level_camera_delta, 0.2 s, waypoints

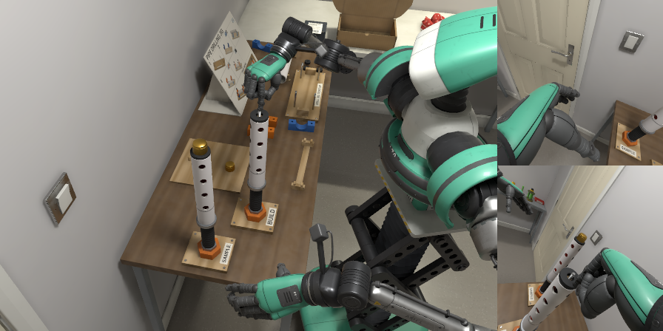R 39 670 903, -18 94 -30, -68 -34 -65, 0, tips 21 44 80, 18 46 124, 6 44 75, -10 40 66, -22 38 60. L 27 771 451, -33 70 64, 88 -2 47, 96, tips 15 12 123, 21 -106 124, 4 -106 125, -13 -107 122, -28 -104 102. Base. Camera 1114, 1 70 71, 100 -1 0

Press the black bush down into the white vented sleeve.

R499512499501501499500t500501500i500502500m500500500r500500499l500500500 L499500500500500500500 B500500500
